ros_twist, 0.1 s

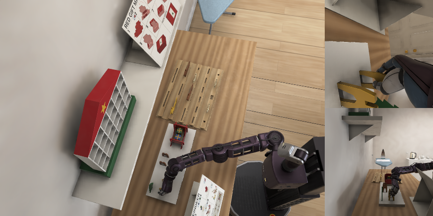R 709 59 71, 55 5 -83, -10 99 0, 2, tips 12 35 103, 18 52 106, 2 46 106, -10 58 103, -23 59 92. Base. Camera 577 332 1794, 7 -42 -90, -100 1 -8

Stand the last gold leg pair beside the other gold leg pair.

twist: {linear: {x: -0.005, y: 0.006, z: -0.013}, angular: {x: 0.00, y: 0.00, z: 0.00}}
gripper: {position: 0.000}
thumb: {thumb_x: 0.000, thumb_y: 0.000, thumb_z: 0.000}
index: {index_x: 0.000, index_y: 0.000, index_z: 0.000}
middle: {middle_x: 0.000, middle_y: 0.000, middle_z: 0.000}
ring: {ring_x: 0.000, ring_y: 0.000, ring_z: 0.000}
little: {little_x: 0.000, little_y: 0.000, little_z: 0.000}
cmd_vel: {linear: {x: 0.000, y: 0.000}, angular: {z: 0.00}}
